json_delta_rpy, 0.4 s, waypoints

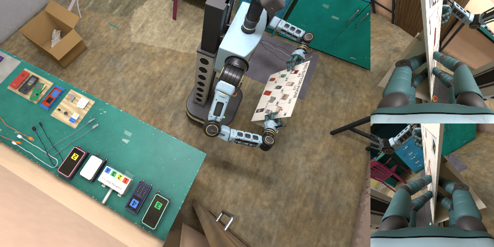R 394 -176 700, 3 95 -30, 87 -17 -47, 0, tips 18 -6 130, 19 8 131, -19 8 131, -19 -5 130. L 402 181 701, -2 -96 -30, -87 -13 47, 0, tips 18 7 131, 19 -7 130, -19 -8 130, -19 6 130. Base. Camera 100 -784 1774, -15 29 -95, 90 43 -1

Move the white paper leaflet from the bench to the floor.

{"right": {"position": {"x": -0.3, "y": 0.1, "z": -101.1}, "rotation": {"roll": -0.1, "pitch": 0.0, "yaw": 0.0}, "thumb": {"thumb_x": 0.1, "thumb_y": 7.9, "thumb_z": -3.3}, "index": {"index_x": 0.0, "index_y": -16.6, "index_z": -8.7}, "middle": {"middle_x": 0.0, "middle_y": -17.9, "middle_z": -9.9}, "ring": {"ring_x": 0.0, "ring_y": 14.8, "ring_z": -7.6}}, "left": {"position": {"x": -0.4, "y": 0.1, "z": -101.0}, "rotation": {"roll": 0.1, "pitch": 0.1, "yaw": 0.1}, "thumb": {"thumb_x": 0.0, "thumb_y": -6.5, "thumb_z": -2.4}, "index": {"index_x": 0.0, "index_y": 15.1, "index_z": -7.8}, "middle": {"middle_x": 0.0, "middle_y": 17.7, "middle_z": -9.8}, "ring": {"ring_x": 0.0, "ring_y": -10.9, "ring_z": -4.9}}}
